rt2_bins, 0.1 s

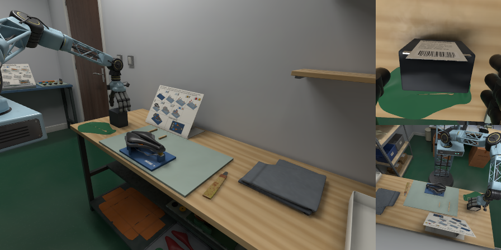R 791 370 139, 0 1 -100, -13 -99 -1, 140, tips 0 -83 176, 30 80 179, 0 80 179, -30 80 178. Base. Camera -36 -726 514, 79 50 -36, 55 -84 4

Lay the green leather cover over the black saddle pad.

0 128 128 128 127 128 128 21 128 128 128 128 128 128 128 128 128 128 128 128 128 128 128
